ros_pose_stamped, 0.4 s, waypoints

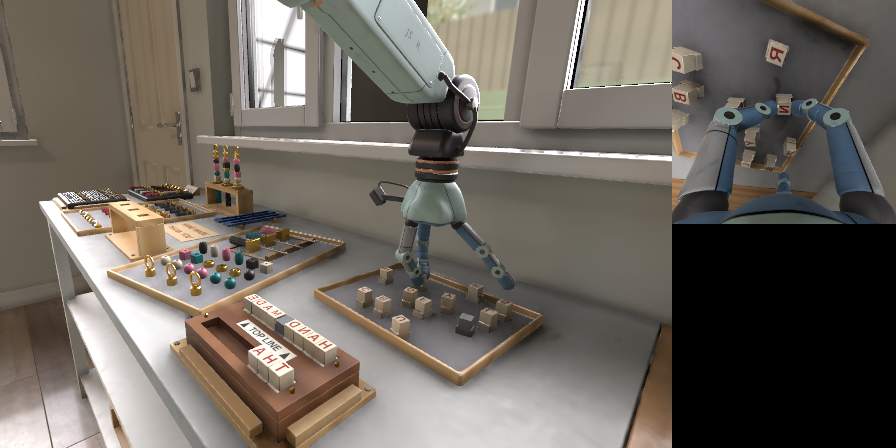R 647 -37 791, 1 1 -100, 96 -29 1, 80, tips 0 -16 146, 14 8 147, -97 56 127. Base. Camera 183 -297 1003, 69 68 -25, 71 -71 2
pose: {position: {x: 0.6465, y: -0.0373, z: 0.7912}, orientation: {x: 0.802, y: 0.598, z: 0.006, w: 0.000}}
gripper: {position: 0.0802}
thumb: {thumb_x: 0.0000, thumb_y: -0.0161, thumb_z: 0.1463}
index: {index_x: 0.0135, index_y: 0.0082, index_z: 0.1466}
middle: {middle_x: -0.0975, middle_y: 0.0560, middle_z: 0.1269}
base: {forward: 0.0000, left: 0.0000, turn_left: 0.000}

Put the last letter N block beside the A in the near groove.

pose: {position: {x: 0.6365, y: -0.0370, z: 0.8203}, orientation: {x: 0.804, y: 0.594, z: 0.001, w: 0.001}}
gripper: {position: 0.0652}
thumb: {thumb_x: 0.0000, thumb_y: -0.0141, thumb_z: 0.1454}
index: {index_x: 0.0108, index_y: 0.0047, index_z: 0.1450}
middle: {middle_x: -0.0978, middle_y: 0.0557, middle_z: 0.1263}
